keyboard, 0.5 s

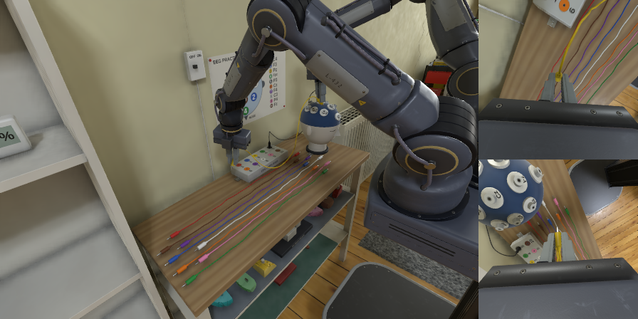R 285 292 915, 6 99 -14, 32 -15 -94, 10. L -60 411 710, -8 98 16, 92 13 -38, 10. Base. Camera 577, -5 50 86, 100 9 0

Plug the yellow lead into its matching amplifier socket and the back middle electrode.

R> a8 r41 w87 k10 e8 j11 x10 L> d26 f15 w122 i15 q6 l8 x10
